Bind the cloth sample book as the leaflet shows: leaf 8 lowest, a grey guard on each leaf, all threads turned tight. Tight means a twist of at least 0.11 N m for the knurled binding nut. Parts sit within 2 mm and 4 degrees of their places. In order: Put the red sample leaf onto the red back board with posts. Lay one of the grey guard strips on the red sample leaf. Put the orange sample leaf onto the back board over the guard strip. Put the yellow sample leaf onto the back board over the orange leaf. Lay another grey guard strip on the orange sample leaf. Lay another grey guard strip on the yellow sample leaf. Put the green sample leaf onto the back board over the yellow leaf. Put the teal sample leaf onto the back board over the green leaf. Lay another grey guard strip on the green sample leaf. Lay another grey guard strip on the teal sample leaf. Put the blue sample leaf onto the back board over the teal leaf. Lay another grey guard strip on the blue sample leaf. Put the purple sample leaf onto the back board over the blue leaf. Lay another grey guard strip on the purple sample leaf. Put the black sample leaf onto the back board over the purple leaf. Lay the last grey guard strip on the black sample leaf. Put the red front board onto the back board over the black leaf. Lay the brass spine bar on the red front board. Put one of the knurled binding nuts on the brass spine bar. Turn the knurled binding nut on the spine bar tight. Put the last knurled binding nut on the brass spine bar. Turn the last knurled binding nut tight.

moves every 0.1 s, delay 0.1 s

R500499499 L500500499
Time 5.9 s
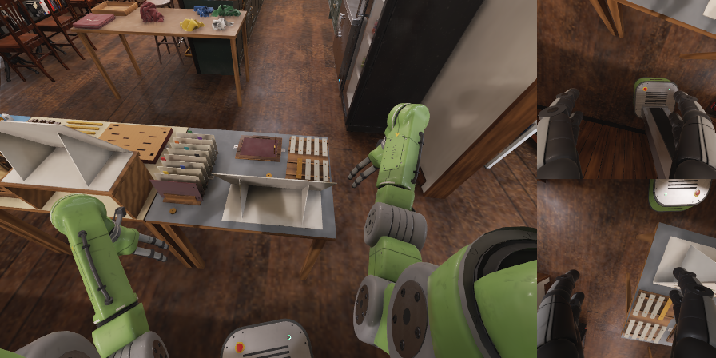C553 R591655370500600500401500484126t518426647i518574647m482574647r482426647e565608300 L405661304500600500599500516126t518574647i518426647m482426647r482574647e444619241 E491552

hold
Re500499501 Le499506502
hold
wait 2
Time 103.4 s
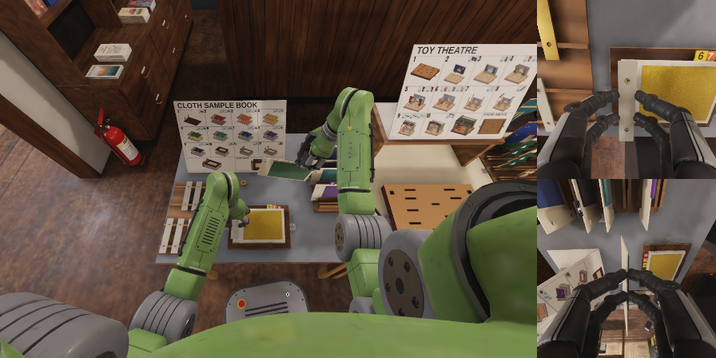C560 R530653355466594499500499400000t518494646i518507646m482507646r482494646e547614281 L470692318500600500600500499019t518518646i518483646m482483646r482518646e450626243 E490560

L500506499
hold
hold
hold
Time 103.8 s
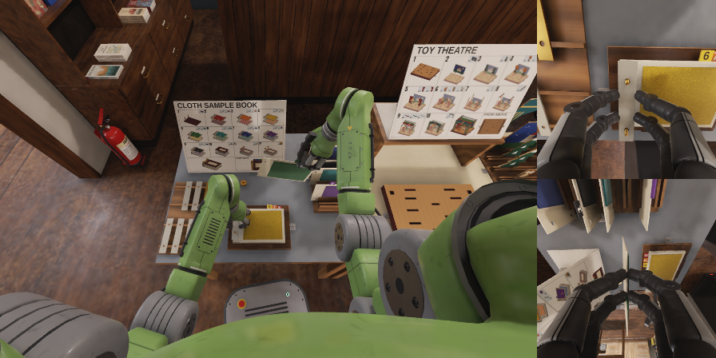C560 R530653355466594499500499400000t518495646i518507646m482507646r482494646e547614281 L470694318500600500600500499019t518518646i518483646m482483646r482518646e450627243 E490560

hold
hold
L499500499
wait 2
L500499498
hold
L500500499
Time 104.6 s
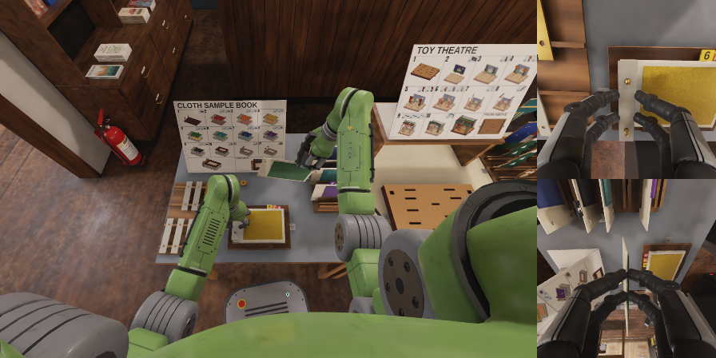C560 R530653355466594499500499400000t518495646i518507646m482507646r482494646e547614281 L470694318500600500600500499019t518518646i518483646m482483646r482518646e450627243 E490560

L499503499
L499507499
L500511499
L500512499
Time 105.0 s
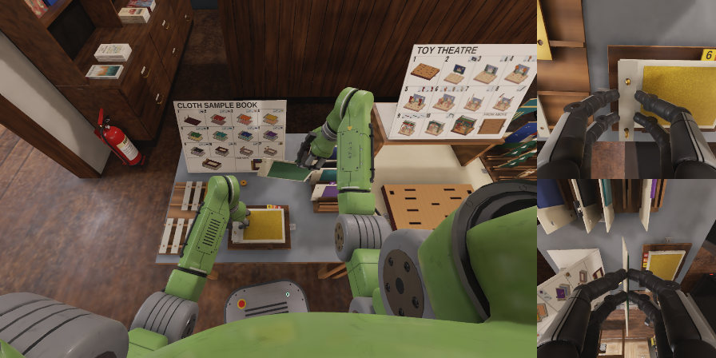C560 R530653355466594499500499400000t518495646i518507646m482507646r482494646e547614281 L470696318500600500600500499019t518518646i518483646m482483646r482518646e450628243 E490560

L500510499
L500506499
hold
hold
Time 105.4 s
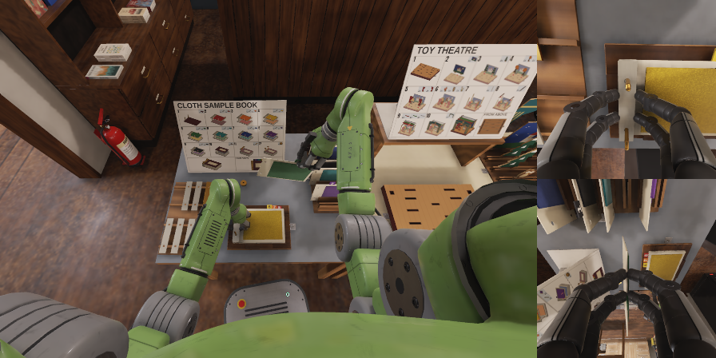C560 R530653355466594499500499400000t518495646i518507646m482507646r482494646e547614281 L470700318500600500600500499019t518518646i518483646m482483646r482518646e450629243 E490560

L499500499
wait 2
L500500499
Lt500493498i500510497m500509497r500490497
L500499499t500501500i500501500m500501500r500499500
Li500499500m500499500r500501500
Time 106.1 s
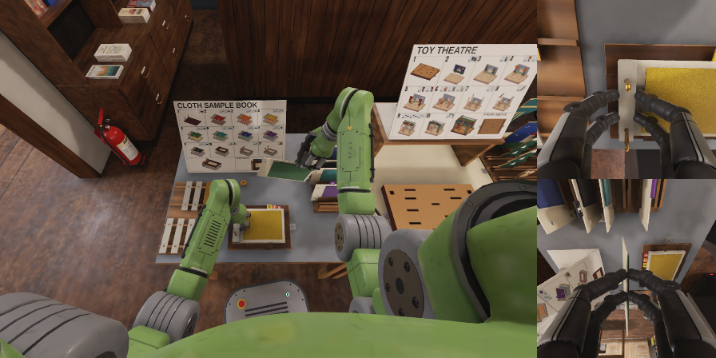C560 R530653355466594499500499400000t518495646i518507646m482507646r482494646e547614281 L470700318501600500600499499020t518518646i518483647m482483646r482518646e450629243 E490560

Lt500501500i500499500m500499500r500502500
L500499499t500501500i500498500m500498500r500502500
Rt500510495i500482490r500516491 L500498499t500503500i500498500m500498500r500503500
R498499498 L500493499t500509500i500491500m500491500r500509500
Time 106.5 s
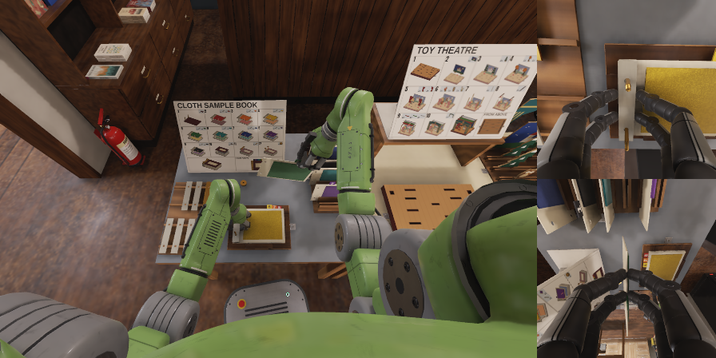C560 R530653355466594499500499400000t518495646i518507646m482507646r482494646e547614281 L470699318500600500600500499024t518520647i518480647m482481647r482521646e450629243 E490560

R495499496 L500487499t500514500i500486500m500486500r500513500
R487498491 L500479499501500500500t500517500i500482500m500482500r500517500
R477496484 L500472500502499501500t500517500i500481500m500481500r500518500
R473496481 L503471501506495502500t500517500i500481500m500481500r500519500
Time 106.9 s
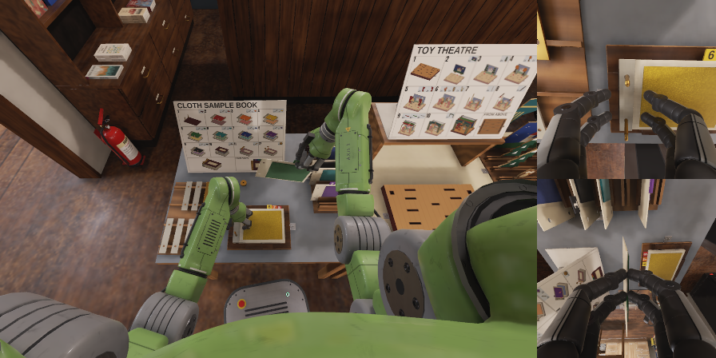C560 R526653353466594500500500400000t518495646i518507646m482506646r482494646e546615278 L470693318500600501600500499056t518537647i518465647m482465647r482535647e450627242 E490560

R476496483 L507476502513490502500t500517500i500481499m500481500r500519500
R484497489500499501500 L511481504520486503500t500517500i500482499m500481500r500519500
R492498495 L513484505524484503500t500516500i500482500m500482500r500519500
R498500498 L514485506525484502500t500518500i500482500m500482500r500518500
